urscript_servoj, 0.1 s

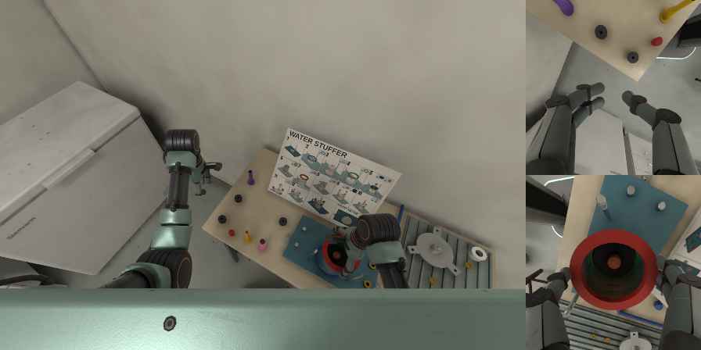R joints -24 10 122 13 -97 11, 284 -252 933, 0 7 -100, 100 -8 -1, 116, tips 0 -68 146, 12 65 147, -12 67 147. L joints 16 -5 92 -4 -108 -1, 498 210 992, 0 0 -100, -100 1 0, 24, tips 0 21 145, 12 -20 146, -12 -20 147. Torso joints 906. Base. Head 0 57. Camera 122 0 1654, 54 0 -84, 0 -100 0
servoj([-0.4252, 0.1728, 2.1345, 0.2270, -1.6970, 0.1868]) # right
rq_move(20) # right
set_thumb([0.000, -0.068, 0.146]) # right
set_index([0.012, 0.065, 0.147]) # right
set_middle([-0.012, 0.067, 0.147]) # right
servoj([0.2809, -0.0794, 1.6083, -0.0772, -1.8872, -0.0089]) # left
rq_move(206) # left
set_thumb([0.000, 0.021, 0.145]) # left
set_index([0.012, -0.020, 0.146]) # left
set_middle([-0.012, -0.020, 0.147]) # left
set_torso([0.906])
set_base([0.000, 0.000, 0.0000])
set_head([0.0007, 1.0010])

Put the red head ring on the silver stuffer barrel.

servoj([-0.4266, 0.1691, 2.1217, 0.2243, -1.6822, 0.1816]) # right
rq_move(49) # right
set_thumb([0.000, -0.056, 0.148]) # right
set_index([0.012, 0.056, 0.149]) # right
set_middle([-0.012, 0.056, 0.150]) # right
servoj([0.2815, -0.0793, 1.6072, -0.0774, -1.8868, -0.0088]) # left
set_thumb([0.000, 0.020, 0.145]) # left
set_base([0.000, 0.000, 0.0001])
